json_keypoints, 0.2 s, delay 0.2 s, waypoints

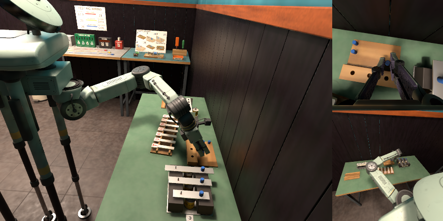R 798 -222 60, 51 -2 -86, -4 -100 0, 13. Base. Camera 511 -833 607, 16 86 -49, 99 -15 6
{"arm": {"points": [736.2, -219.5, 163.3, 798.4, -205.9, 60.2, 797.0, -238.8, 60.3]}, "base": [0.0, 0.0, 0.000]}

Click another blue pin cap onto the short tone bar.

{"arm": {"points": [716.3, -248.0, 216.0, 778.1, -240.4, 112.9, 777.3, -260.5, 113.0]}, "base": [0.4, -0.6, 0.000]}
